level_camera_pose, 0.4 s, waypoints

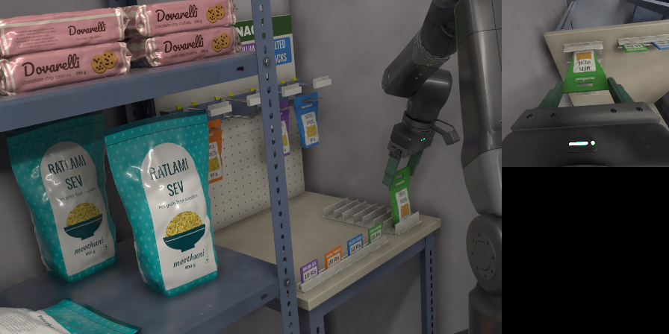R 300 418 1303, -26 93 27, -72 0 -70, 83. Base. Camera 547, -3 27 96, 99 10 0
R575605576474593527428500430083 B500500500

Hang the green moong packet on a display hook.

R571589576474593527428500430082
